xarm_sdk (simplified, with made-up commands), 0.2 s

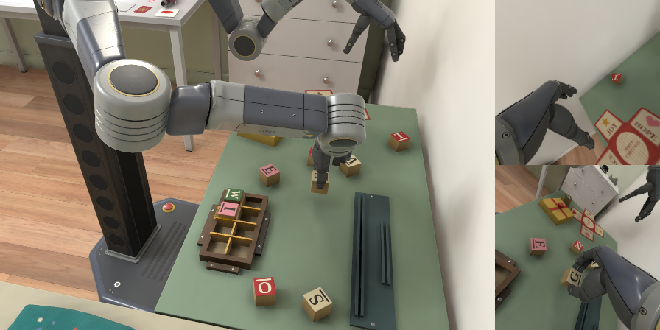R 521 -146 67, 0 0 -100, -15 99 0, 30, tips 15 24 124, 23 69 125, 7 69 126, -10 41 61, -22 40 55. L 562 220 172, 0 0 -100, -100 0 0, 96, tips 15 12 123, 21 -106 124, 4 -106 125, -13 -107 122, -28 -104 102. Base. Camera 589 -789 626, -25 72 -65, 95 32 -1
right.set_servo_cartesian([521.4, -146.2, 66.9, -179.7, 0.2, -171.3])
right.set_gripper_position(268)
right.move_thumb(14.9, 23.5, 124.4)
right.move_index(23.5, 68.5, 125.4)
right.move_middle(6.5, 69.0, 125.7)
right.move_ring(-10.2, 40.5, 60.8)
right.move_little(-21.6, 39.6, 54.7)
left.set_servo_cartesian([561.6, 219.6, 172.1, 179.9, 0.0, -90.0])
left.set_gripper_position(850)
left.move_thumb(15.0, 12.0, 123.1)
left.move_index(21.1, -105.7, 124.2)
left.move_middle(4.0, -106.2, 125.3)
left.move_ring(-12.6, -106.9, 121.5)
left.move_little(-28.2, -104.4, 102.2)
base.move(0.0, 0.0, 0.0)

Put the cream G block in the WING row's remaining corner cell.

right.set_servo_cartesian([519.0, -148.7, 82.2, -179.8, 0.1, -179.3])
right.set_gripper_position(136)
right.move_thumb(15.4, 30.7, 123.4)
right.move_index(23.1, 65.6, 125.0)
right.move_middle(6.4, 65.2, 124.6)
right.move_ring(-10.1, 41.4, 59.1)
right.move_little(-21.4, 40.4, 53.5)
base.move(-0.1, -0.1, 0.0)
